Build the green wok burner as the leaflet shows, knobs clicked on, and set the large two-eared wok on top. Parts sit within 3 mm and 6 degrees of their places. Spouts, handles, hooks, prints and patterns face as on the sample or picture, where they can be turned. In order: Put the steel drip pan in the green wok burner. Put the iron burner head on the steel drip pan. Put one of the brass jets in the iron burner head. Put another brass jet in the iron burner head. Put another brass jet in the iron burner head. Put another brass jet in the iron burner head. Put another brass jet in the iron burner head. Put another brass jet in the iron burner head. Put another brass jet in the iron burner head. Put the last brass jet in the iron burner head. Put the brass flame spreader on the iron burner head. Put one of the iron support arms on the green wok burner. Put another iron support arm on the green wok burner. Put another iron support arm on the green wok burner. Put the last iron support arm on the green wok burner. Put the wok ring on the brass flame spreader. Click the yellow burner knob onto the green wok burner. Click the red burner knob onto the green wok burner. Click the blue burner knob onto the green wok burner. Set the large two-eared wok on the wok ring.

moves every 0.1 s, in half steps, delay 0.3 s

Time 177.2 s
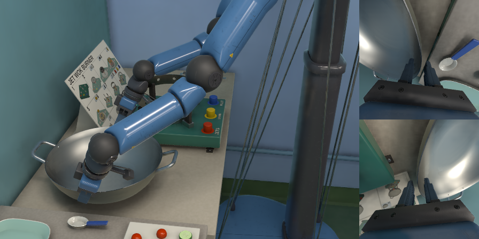C529 R442697574455587478491471405028e534625627 L431697489463587533484529406028e514616511

hold
hold
hold
hold
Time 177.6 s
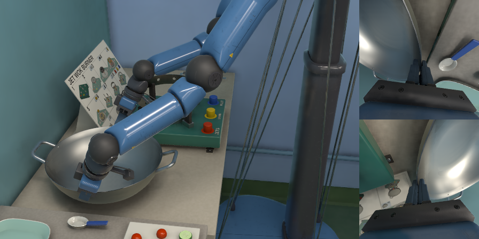C529 R442697574455587477491471405004e534625627 L431697489463587533484529406007e514616511

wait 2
R501500502 L500498500
R501490502 L500488500
R501476502 L500474500
R498452501 L499450498
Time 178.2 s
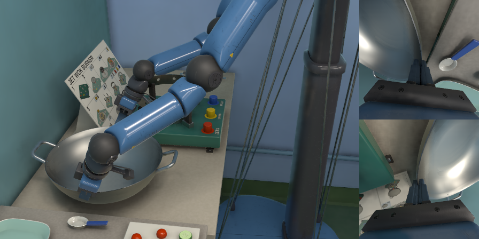C529 R442697574455586477492471405004e534625627 L431697489463587533485529405007e514616511

R501432502 L502430499
R504416503 L506414499
R504408503 L504406500
R502408504 L503406501
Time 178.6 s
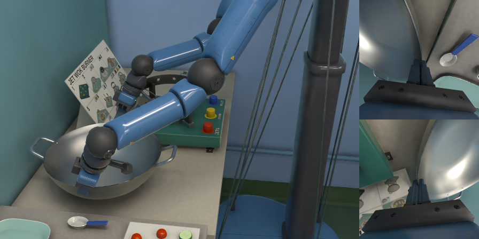C529 R441691574456587477492471405004e535626628 L430691489464587533485529405007e516618512

R502410508 L504408504
R510412520 L511412517
R520418535 L519418533501502502500
R529430550 L528428548
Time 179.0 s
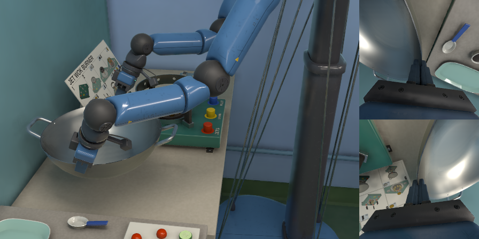C529 R442672575456587477492471405004e537627629 L431672490463587532485529405007e520621514

R536440563 L536438560
R540454572 L541452569
R542464575 L542466575
R544474576500502500500 L543476577
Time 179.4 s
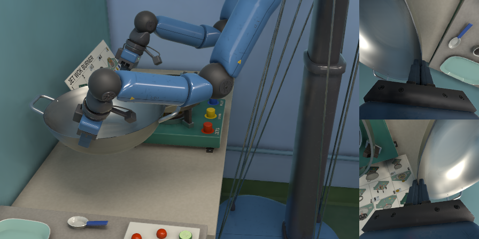C529 R446656583456587477492471405004e539629632 L435656498463587532486529405006e523624518

R544482576 L543482577
R547490577 L544488579500504500500
R548492579501502502500 L544494579
R548494579501502502500 L546496580
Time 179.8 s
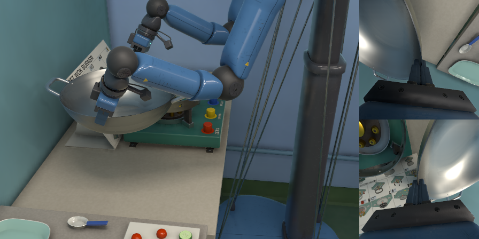C529 R457650602456587477491470405004e550634641 L445650516463587533485529406005e533631529

R546494580 L546494580
R546494580 L545494578
R548494579501502502500 L545496578
R548494579 L545496578
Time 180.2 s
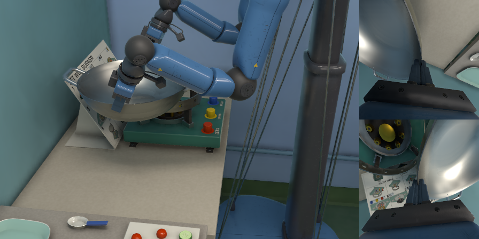C529 R466650617456587477491470405004e559636647 L453650532463587533484529406005e541634535

R547494577 L545496578500502500500
R547496577500502500500 L544496576
R547496577 L545496578
R545494578 L543496577
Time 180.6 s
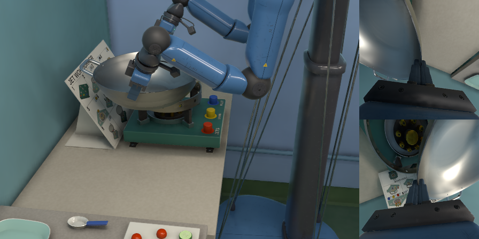C529 R476650635456587477490470405004e571637650 L463650550463587533484529406005e552637541

R544496576503502501500 L542496575501504502500
R541504565 L538502564
R533510553 L532510551
R520516532500502500500 L520516532
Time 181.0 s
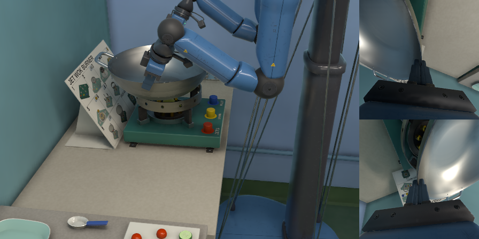C529 R486650654455587478490470405004e581637649 L473650569463587533483529406005e565637543

R512518514 L509518513
R504510504 L504510503
L504500498
hold
